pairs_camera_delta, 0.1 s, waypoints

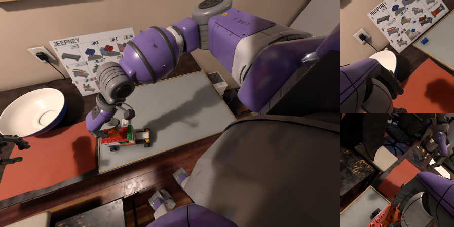R -219 66 424, 0 47 88, -90 39 -20, 27, tips 15 25 124, 24 67 125, 7 66 125, -10 43 56. L -521 136 393, 0 49 87, 19 86 -48, 24, tips 15 -27 124, 24 -67 126, 7 -66 125, -10 -40 66. Base. Head -41 61. Camera 586, 0 -48 -87

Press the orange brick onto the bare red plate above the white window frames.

R: position x=-40 y=+5 z=+20 rotation rx=+0.5 ry=+7.3 rz=+13.9 grip=-14 thumb thumb_x=+1 thumb_y=+14 thumb_z=-3 index index_x=-1 index_y=-6 index_z=-1 middle middle_x=+0 middle_y=-8 middle_z=-3 ring ring_x=+0 ring_y=-1 ring_z=+1 | L: position x=+0 y=+0 z=+0 thumb thumb_x=+0 thumb_y=+0 thumb_z=+0 middle middle_x=+1 middle_y=-1 middle_z=+0 ring ring_x=+0 ring_y=+0 ring_z=+0 | base forward=+0 left=+0 turn_left=+0.0 | head pan=+0.2 tilt=-0.2
